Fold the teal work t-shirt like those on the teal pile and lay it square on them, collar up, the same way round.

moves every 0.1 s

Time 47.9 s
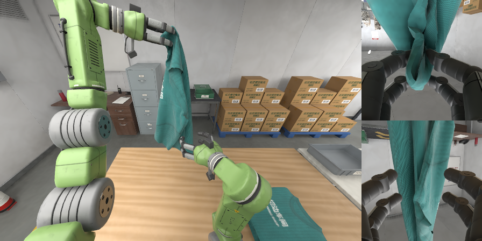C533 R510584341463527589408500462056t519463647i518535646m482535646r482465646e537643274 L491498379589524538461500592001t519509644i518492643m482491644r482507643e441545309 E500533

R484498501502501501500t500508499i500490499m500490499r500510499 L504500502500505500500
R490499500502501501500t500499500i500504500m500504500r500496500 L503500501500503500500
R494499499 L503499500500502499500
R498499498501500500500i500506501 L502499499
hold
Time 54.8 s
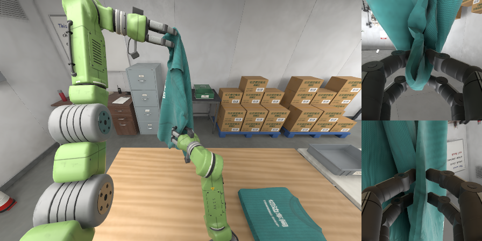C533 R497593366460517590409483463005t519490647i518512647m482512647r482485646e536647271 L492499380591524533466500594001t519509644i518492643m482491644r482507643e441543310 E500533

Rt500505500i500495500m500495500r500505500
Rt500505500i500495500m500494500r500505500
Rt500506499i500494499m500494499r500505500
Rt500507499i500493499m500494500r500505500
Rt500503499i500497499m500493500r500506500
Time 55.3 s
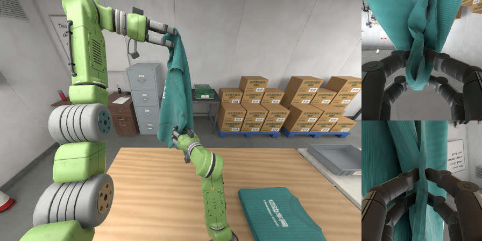C533 R497593366460517590409483463001t519494649i518510649m482507648r482489648e536647271 L492499380591524533466500594001t519509644i518492643m482491644r482507643e441543310 E500533

Rm500493499r500507499
Rr500509498
Rt500509496i500488495m500488494r500511495
Rt500520490i500473486m500473484r500526486
Rt500529482i500461475m500461472r500538474
Rt500531479i500458470m500458467r500542470
Rt500531480m500458468
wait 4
R502498499501500498500 L500499497
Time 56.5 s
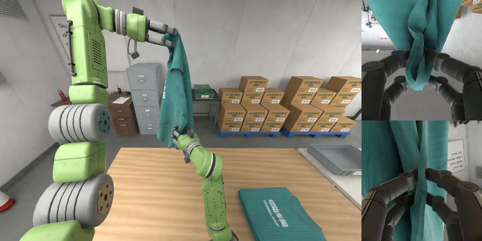C533 R497593366460517590409483463000t519494648i518510648m482505648r482489648e536647271 L492499380591524533466500594001t519509644i518492643m482491644r482507643e441543310 E500533

R504497499501500497500 L498499497
R508496500501500495500 L495499497501498501500
R511494500502500492500 L493500496501497500500
R514491500503500488500 L490501495500496500500
R517489501504500486500 L488502494500495500500
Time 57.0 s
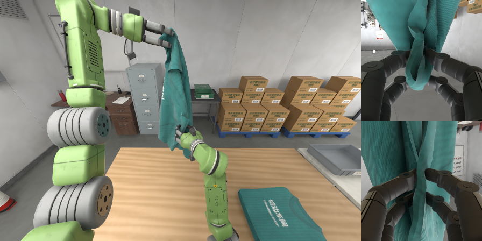C533 R501591366463520591407496463000t519494648i518510648m482505648r482489648e537645274 L489499379590524537462500592001t519509644i518492643m482491644r482507643e439545309 E500533

R518487502504500485500 L487502494500495500500
R518487502504500485500 L487503494500495500500
R518486502504500485500 L487504494500495500500
R516486501504500485500i500458471 L487505494500495500500
R516485501504500485500 L487505494500495500500
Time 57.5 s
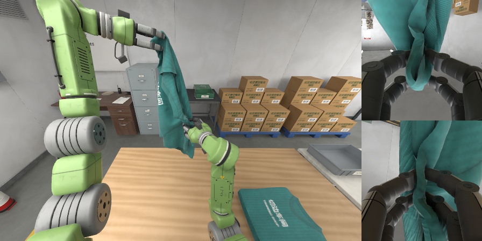C533 R511584368468523592411526463000t519494648i518510648m482505648r482489648e538640282 L481502377586524546453500588001t519509644i518492643m482491644r482507643e436552307 E500533

R516484501504500485500 L487506494500495500500
R515483501504500485500 L487507494500495500500
R515482501504500485500 L488507494500495501500
R514482502504500485500 L487507494500495501500
R514482502503499484500 L487507494500496501500
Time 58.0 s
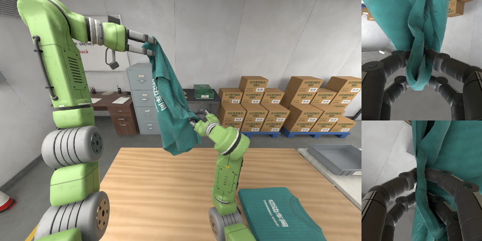C533 R519575370475524594422552465000t519494648i518510648m482505648r482489648e539633290 L473506375580524555444500583001t519509644i518492643m482491644r482507643e432558305 E500533

R514481501502497484500 L487509494499496501500
R514479501501497485500 L487510493499495501500
R513477501500497485500 L488511493499495501500
R513477501500496485500 L488512494499496501500
R513476501501496485500 L487514494499496501500
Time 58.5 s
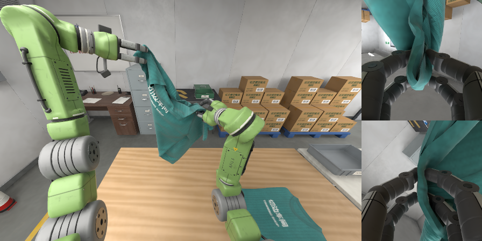C533 R526564371477530592443573462000t520494648i518510648m482505648r482489648e542620299 L465512373575526561437500577001t519509644i518492643m482491644r482508643e429565302 E500533

R512475502501497485500 L487515493499495501500
R512474501501497485500 L487516493499495501500
R512473501501496485500 L487517493499496501500
R512471501500496485500 L487519493499496501500
R511470501500497485500 L488520493499496501500
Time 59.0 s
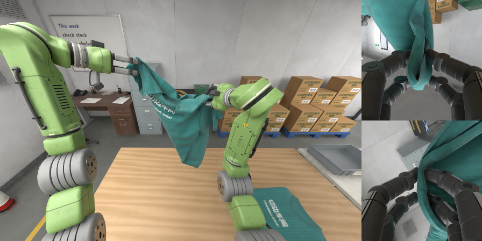C533 R532550373480536591469586459000t520494648i518510648m482505648r482490648e546603306 L457522370568528567430501571001t518509644i518492643m482491644r482508643e426574298 E500533

R510470501501497485500 L488520493499496502500
R510471501501497485500 L487520493499495502500
R508474500501497487500 L489517494499496501500
R506479499501497490500 L492514495499497501500
R505486499501498493500 L495509496
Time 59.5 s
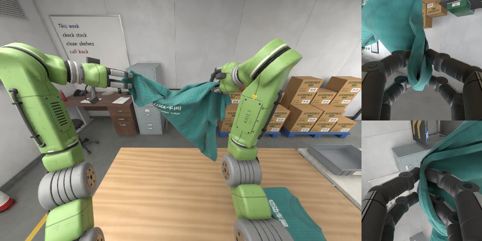C533 R537536375484540590494591458000t520494648i518510648m482505648r482490648e547587308 L451532368562531572424500565001t518509644i518493643m482491644r482508643e424584294 E500533

R503491499501499496500 L498505497500499500500
L500502498
R501498498
hold
hold
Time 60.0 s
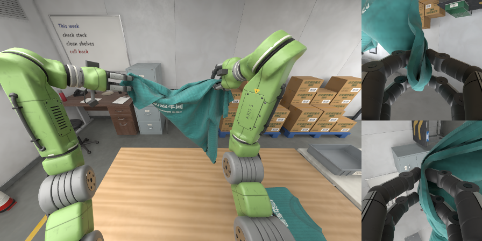C533 R537534375485540590498591459000t520494648i518510648m482505648r482490648e547584308 L450534368562531573424500565001t518509644i518493643m482491644r482508643e424585294 E500533

hold
hold
R501499497
hold
hold
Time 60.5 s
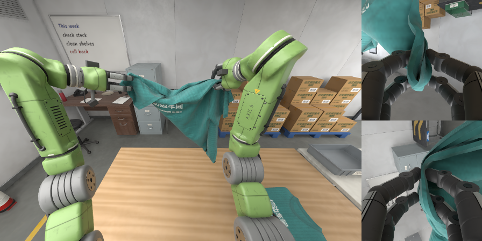C533 R538534375485540590498591459000t520494648i518510648m482505648r482490648e548584308 L450534368562531572424500565001t518509644i518493643m482491644r482508643e424585294 E500533

hold
hold
hold
hold
hold
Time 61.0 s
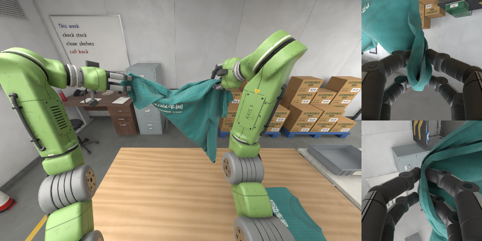C533 R538534375485540590498591459000t520494648i518510648m482505648r482490648e548584308 L450534368562531572424500565001t518509644i518493643m482491644r482508643e424585294 E500533

hold
hold
hold
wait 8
R500502498500500501500 L501498499
R499505498500501503500 L502497499500501500500
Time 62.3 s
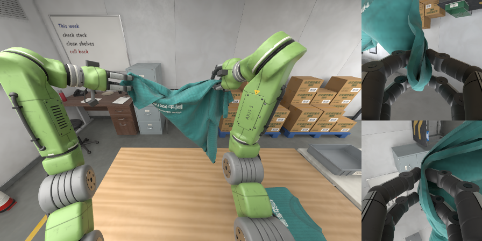C533 R537535375484540590497591459000t520494648i518510648m482505648r482490648e548585308 L450534368562531572424500565001t518509644i518493643m482491644r482508643e424585294 E500533

R497510497499502505500 L505495500500502500500
R495515497499502508500 L507494501501503500500
R493522497499503511500 L509491502501504500500
R492526497499504513500 L510490503501505499500
R491527496499504514500 L511489504501506499500
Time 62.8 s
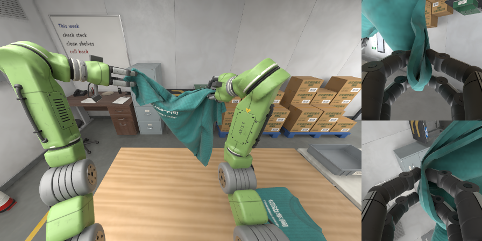C533 R533546374482538591477588458000t520494648i518510648m482505648r482490648e545596307 L454530370567530568429500571001t518509644i518493643m482491644r482508643e425581296 E500533

R490527496499504515500 L512489504501506499500
R489527495498504515500 L513490503501505499500
R488526495498504514500 L512490502501505499500
R488525495498504514500 L512490502501505499500
R488525495499503515500 L513490503501506499500
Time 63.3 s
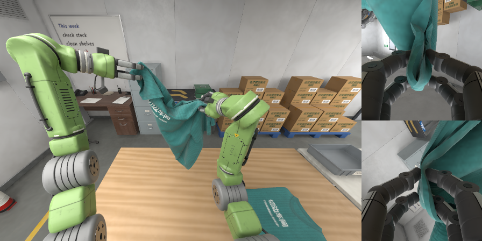C533 R527561372479535591451577459000t519494648i518510648m482505648r482490648e542612303 L461525372575528560437500578001t518509644i518492643m482491644r482508643e426576300 E500533

R488524495499504515500 L514490503501506499500
R488524495498504514500 L514490503501505499500
R487523495498504514500 L514490503501505499500
R487523495498504515500 L514491503501505500500
R487523494498503515500 L514491502501506500500
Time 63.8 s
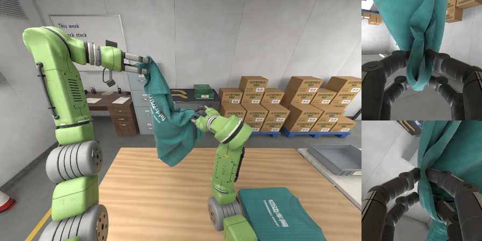C533 R519574370476532592429558461000t519494648i518510648m482505648r482490648e538627294 L468520375581527552446500584001t519509644i518492643m482491644r482508643e429570303 E500533

R487522494498503515500 L515491502501506499500
R486521494497503514500 L515491502501506499500
R485521494496502514500 L515491503500506499500
R485520494496502515500 L516491503500506499500
R485520494496502515500 L516491502500506500500
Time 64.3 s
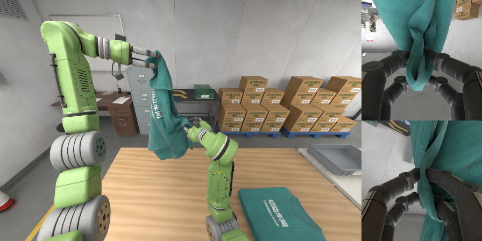C533 R510586368472530591414534462000t519494648i518510648m482505648r482489648e536637284 L476515377587525542456501590001t519509644i518492643m482491644r482507643e432563307 E500533

R484520493496502514500 L517491502501507500500
R483519493496502514500 L517491502501507499500
R483518492496502515500 L517492502501506499500
R483518492496502515500 L517492502500506500500m500532480
R482518492496502515500 L518492502500506500500
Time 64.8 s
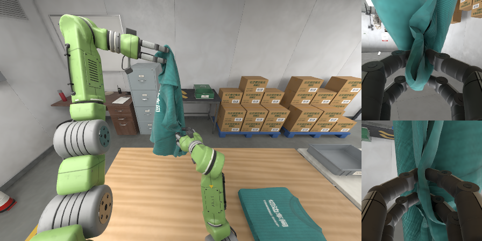C533 R501597364468529590407506464000t519494648i518510648m482505648r482490648e535645274 L485511379592525531468500595001t519509644i518492643m482491644r482507643e436555310 E500533

R482517492496501514500 L518493501501506499500
R485514493497501512500 L515494501501505499500
R488511495497501509500 L512494500500504499500
R492507496498501506500 L509496499500503500500
R495504497499501504500 L505498499
